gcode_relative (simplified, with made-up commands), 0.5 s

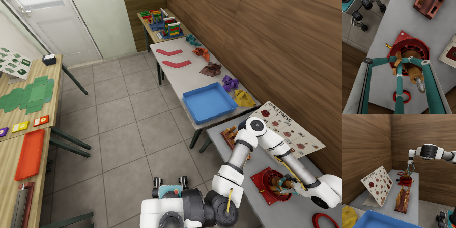R 101 -679 162, 0 0 -100, 35 -94 0, 5, tips 0 -13 199, 4 6 197, -4 5 197. Base. Camera 116 -13 1047, 52 -1 -85, -3 -100 -1

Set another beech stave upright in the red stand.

G91 G1 X0.6 Y-0.7 Z1.5 A0.0 B0.0 C0.0 S1.3
M100 (thumb) 0.0 -18.2 6.1
M100 (index) 15.0 12.8 7.9
M100 (middle) -15.1 12.8 7.9
